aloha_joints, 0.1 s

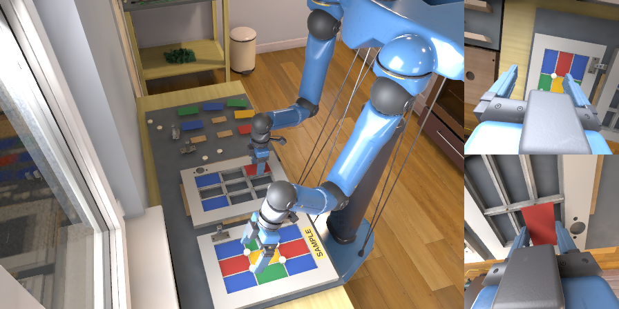R joints -31 -3 119 1 -112 31, 363 -40 71, 4 4 -100, 0 -100 -4, 55. L joints 22 18 118 1 -112 -22, 528 397 219, 37 14 -92, 3 -99 -14, 94. Torso joints 711. Base. Camera 701 870 1152, -17 -67 -72, -96 26 -1
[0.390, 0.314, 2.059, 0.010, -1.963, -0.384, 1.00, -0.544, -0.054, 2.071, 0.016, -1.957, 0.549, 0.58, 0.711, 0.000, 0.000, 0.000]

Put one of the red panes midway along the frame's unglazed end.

[0.389, 0.313, 2.061, 0.010, -1.964, -0.384, 1.00, -0.632, -0.028, 2.012, 0.023, -1.922, 0.631, 0.48, 0.711, 0.000, 0.000, 0.000]
